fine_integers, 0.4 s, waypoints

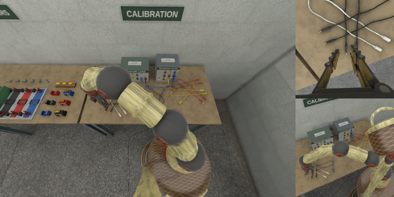R 464 517 84, 0 -1 -100, -46 -89 1, 34. Base. Camera 40 195 924, 47 -5 -88, -10 -100 1
46350,51655,8394,30440,-7475,96,3436,0,0,0

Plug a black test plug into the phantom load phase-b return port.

46196,51983,7684,30565,-7233,88,3438,17,5,-1
